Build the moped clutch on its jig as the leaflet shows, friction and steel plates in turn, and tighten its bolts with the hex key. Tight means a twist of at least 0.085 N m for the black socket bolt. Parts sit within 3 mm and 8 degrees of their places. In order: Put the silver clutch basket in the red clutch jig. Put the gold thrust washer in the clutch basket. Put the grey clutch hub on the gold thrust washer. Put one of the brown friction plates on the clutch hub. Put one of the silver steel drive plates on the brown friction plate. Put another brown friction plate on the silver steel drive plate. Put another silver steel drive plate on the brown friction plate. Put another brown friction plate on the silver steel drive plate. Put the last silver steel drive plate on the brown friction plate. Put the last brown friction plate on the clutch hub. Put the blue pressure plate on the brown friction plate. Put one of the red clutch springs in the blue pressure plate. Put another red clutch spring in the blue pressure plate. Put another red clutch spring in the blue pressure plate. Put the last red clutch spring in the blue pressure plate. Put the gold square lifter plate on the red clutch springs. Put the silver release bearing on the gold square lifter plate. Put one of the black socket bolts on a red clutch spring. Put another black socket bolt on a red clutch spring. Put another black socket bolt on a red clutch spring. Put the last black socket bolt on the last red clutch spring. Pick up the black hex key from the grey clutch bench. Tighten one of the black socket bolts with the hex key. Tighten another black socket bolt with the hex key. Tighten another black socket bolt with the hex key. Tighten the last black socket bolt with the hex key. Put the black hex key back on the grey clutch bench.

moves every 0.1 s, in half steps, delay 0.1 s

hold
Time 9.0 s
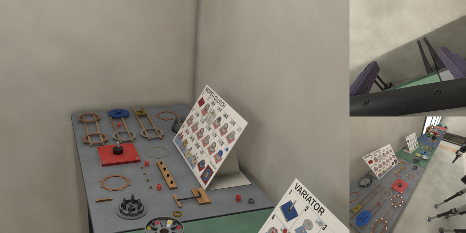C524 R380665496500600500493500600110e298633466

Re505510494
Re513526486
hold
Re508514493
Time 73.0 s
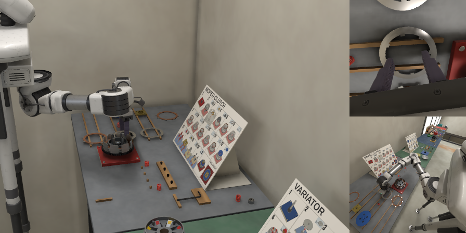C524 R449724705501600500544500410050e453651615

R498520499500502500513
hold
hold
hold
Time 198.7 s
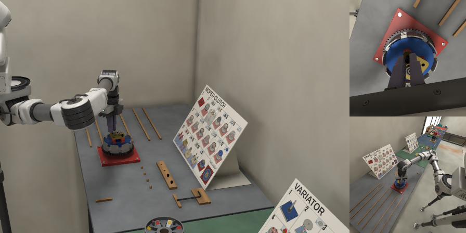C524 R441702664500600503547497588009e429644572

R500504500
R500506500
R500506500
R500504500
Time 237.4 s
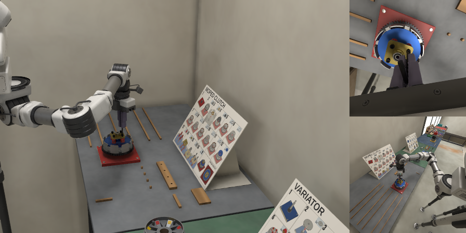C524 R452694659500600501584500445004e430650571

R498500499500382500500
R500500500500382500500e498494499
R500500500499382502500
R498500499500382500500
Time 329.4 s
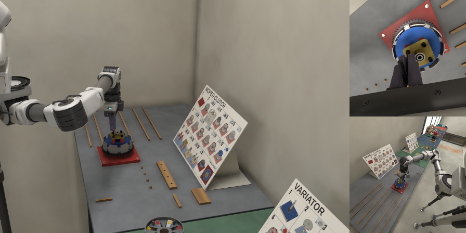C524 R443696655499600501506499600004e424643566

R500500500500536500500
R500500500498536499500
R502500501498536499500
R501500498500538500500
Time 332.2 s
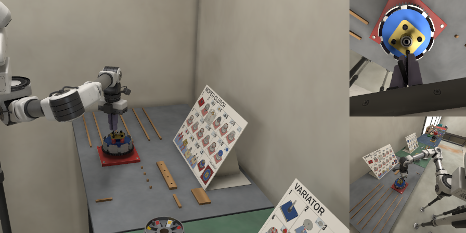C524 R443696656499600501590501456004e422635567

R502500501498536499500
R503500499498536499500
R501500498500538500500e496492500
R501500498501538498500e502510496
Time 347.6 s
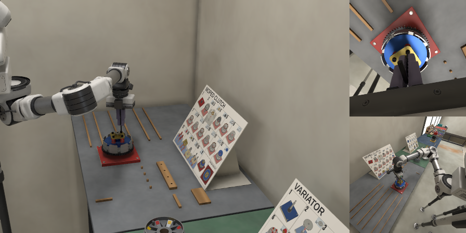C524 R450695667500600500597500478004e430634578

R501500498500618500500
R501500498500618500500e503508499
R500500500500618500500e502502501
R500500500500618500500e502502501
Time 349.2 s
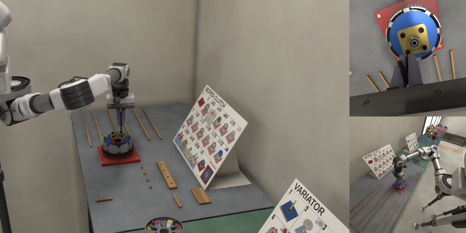C524 R450695666499600501402500482004e428630578

R500492500500452500500
R502498501500408500500
R502500501500386500500
R501500503500382500500e517546497
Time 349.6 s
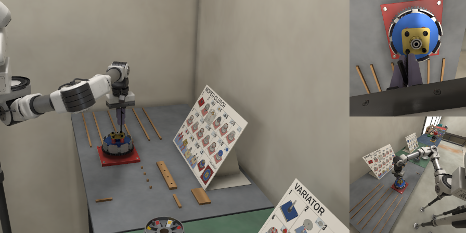C524 R450694666499600501414500449004e429633578

R499500502500382500500
R499500502500382500500
R499500502500380500500
R499500502500380500500
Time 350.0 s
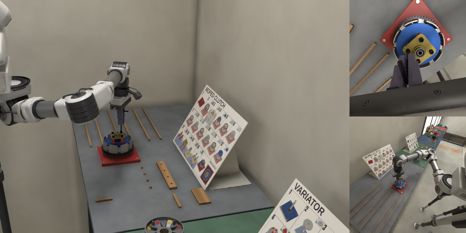C524 R450694667499600500484500401004e432641577

R500502500500382500500e510536502
R500500500500382500500
R499500502500382500500
R499500502500382500500e500498500
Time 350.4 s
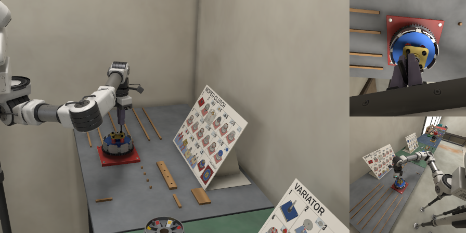C524 R450694667499600500566500425004e434649578

R497500501500380500500
R498500499500380500500
R500500500500382500500e498494499
R500500500499382502500
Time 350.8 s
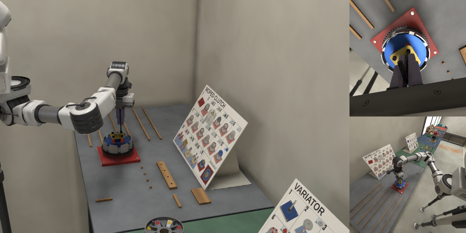C524 R450694667500600500600500504004e434651578

R498498499499382502500
R498500499502382501500e497498496
R501500498500380500500e495488496
R499500497500380500500
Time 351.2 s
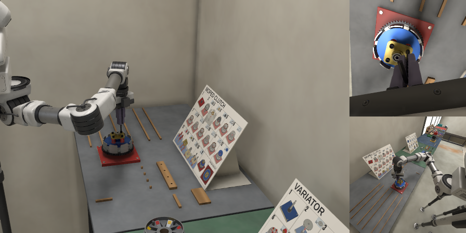C524 R450694667500600500561500579004e434650578

R500500500500382500500e500502500
R500500500500382500500e496488498
R501500498500382500500
R501500498499388502500
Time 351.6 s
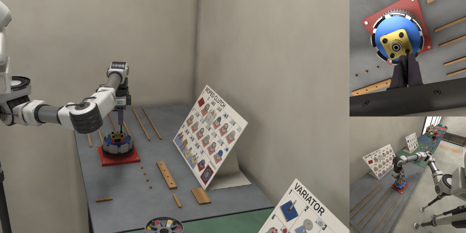C524 R450694666500600500477500597004e434649578

R500500500499430502500
R500500500500474500500
hold
R500500500
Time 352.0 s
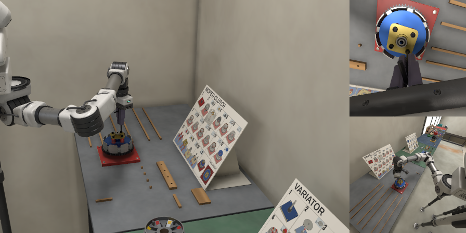C524 R450694666500600500431499572004e434652578

hold
R500502500
R500504500
R501506498
R500506500500506500500
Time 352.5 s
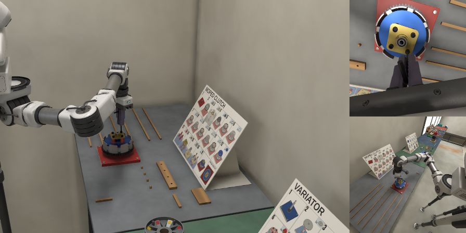C524 R450695666500600501431499572004e434653578

R500504500500544500500
R500502500500586500500
R500500500500606500500
R500500500500610500500
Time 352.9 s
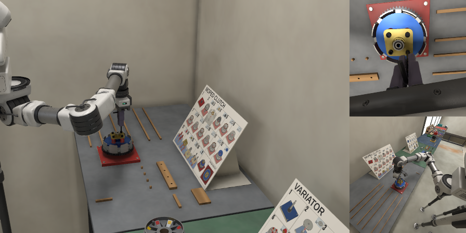C524 R450696666500600501466499594004e434651577

R500500500500610500500
R500500500500608500500
R500500500500608500500
R500500500500610500500
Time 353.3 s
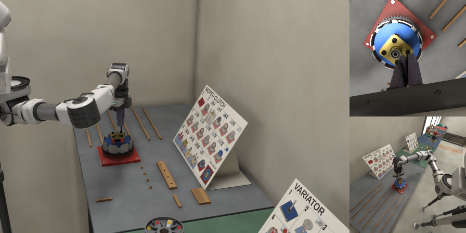C524 R450696666500600501545500589004e432645577

R500500500500610500500
R500500500500610500500
R500500500499610502500
R502500501499610502500
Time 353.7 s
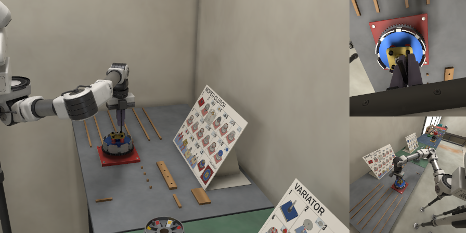C524 R450696667500600501596500528004e430638577

R502500501498608499500e498488504
R500500500498608499500
R500500500500610500500e502502501
R501500498500610500500e503508499
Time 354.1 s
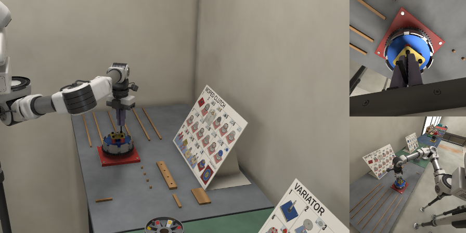C524 R450696667500600500586500450004e429633578

R501500498500610500500
R500500500500610500500e500502500
R500500500498610499500e502502501
R500500500500608500500e502504501
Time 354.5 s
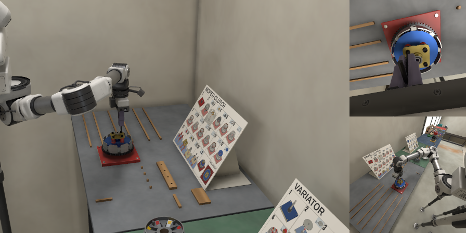C524 R450696666500600500522501403004e429634578

R501500498500608500500e501504498
R501500498500610500500e498498499
R500500500500610500500e501506498
R500500500500610500500
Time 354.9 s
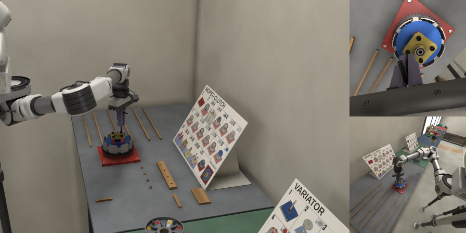C524 R450696666499600500445500417004e429634578

R500500500500610500500
R498500499500602500500e489468504
R500500500500564500500
R500500500500524500500
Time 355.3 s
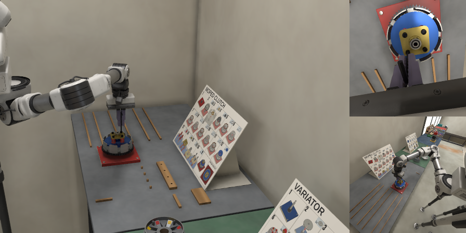C524 R450696666500600501403500477004e428630578

hold
hold
R500496500
R500490500500492500500
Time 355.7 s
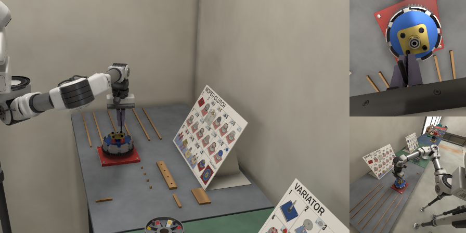C524 R450696666499600500402500481004e428629578

R500492500500452500500
R502498501500408500500
R502502501500386500500
R502500501500382500500e515546496
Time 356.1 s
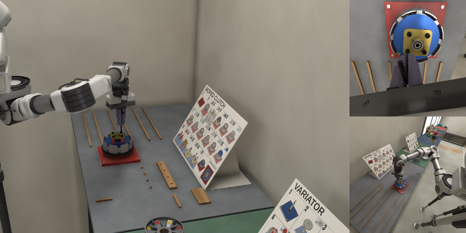C524 R450695666499600500420500440004e428632578

R499500502500382500500
R499500502500382500500
R499500502500380500500
R499500502500380500500
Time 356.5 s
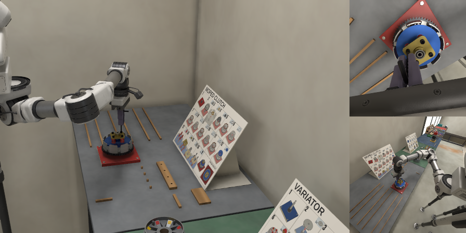C524 R450695666499600500495500400004e431641577

R499500502500382500500e512538503
R500500500500382500500
R500500500500382500500
R500500500500382500500e502508501
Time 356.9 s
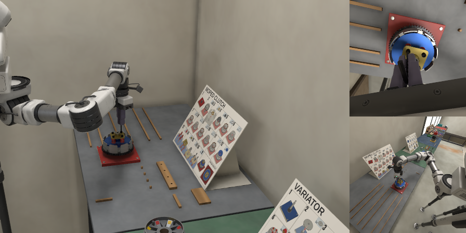C524 R450694667500600500574501433004e434648578

R497500501500380500500e499494502
R497500501500380500500
R498500499500382500500e500502500
R500500500500382500500e498494499
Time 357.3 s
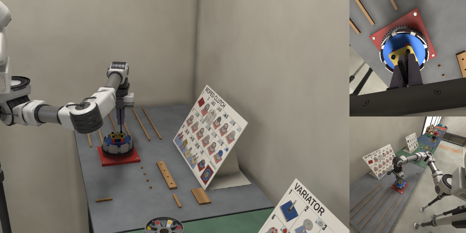C524 R450695667500600500599500515004e434650578

R500500500500382500500
R498500499499380502500e502508501
R498500499499380502500e497492496
R501500498500382500500
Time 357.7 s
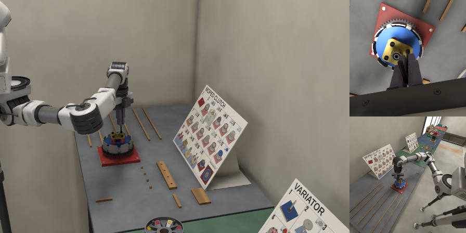C524 R450695667500600500551500586004e434650578

R501500498500382500500e501510498
R500500500500382500500e498494499
R500500500500382500500
R501500498500388500500
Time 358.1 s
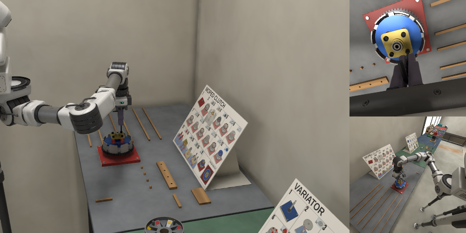C524 R450695666500600500467500594004e434650578

R501500498500430500500
R500500500500474500500
hold
R500500500
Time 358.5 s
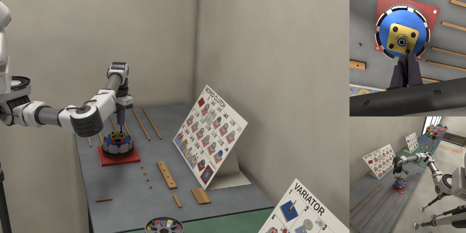C524 R450695666500600501430499572004e434652578

hold
R500502500
R500504500
R500506500
R500506500500506500500
R500504500500544500500
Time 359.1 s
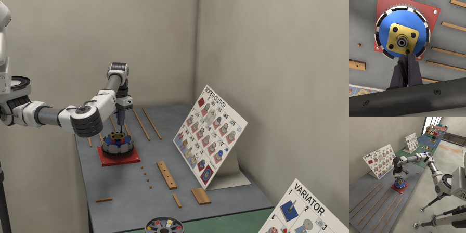C524 R450695666500600501431499572004e434653578

R500500500499586502500e496474500
R499500502500606500500
R499500502500610500500
R500500500500610500500
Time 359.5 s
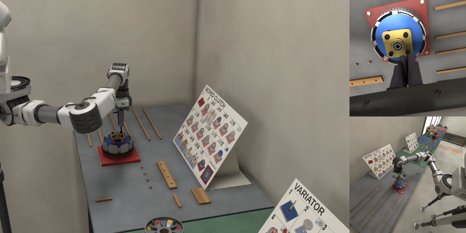C524 R450696666500600500476500597004e433649577

R500500500500608500500
R500500500500608500500
R500500500500610500500
R500500500500610500500
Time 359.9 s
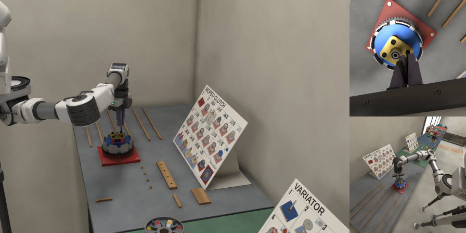C524 R450696667500600500554500584004e432642577

R500500500500610500500
R500500500498610499500e488454507
R500500500498610499500e495476506
R500500500500608500500e501498503
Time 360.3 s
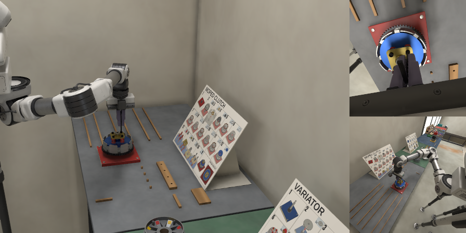C524 R450696667500600500598500518004e430634578

R502500501500608500500e502502501
R502500501500610500500e502504501
R500500500500610500500
R500500500500610500500e503508499
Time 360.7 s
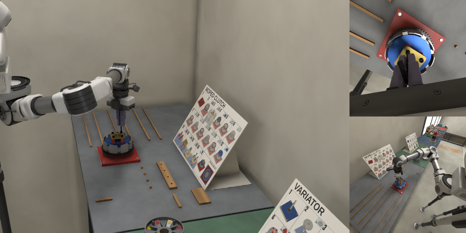C524 R450696667500600500581500441004e430634578

R501500498500610500500
R501500498500610500500e497494501
R500500500500610500500e502506501
R500500500500610500500
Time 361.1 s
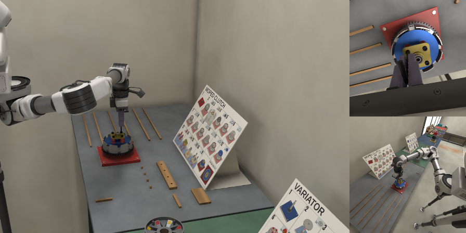C524 R450696666499600500513500401004e429633578

R500500500500608500500e503506499
R500500500500608500500e501506498
R500500500500610500500
R498500499500610500500
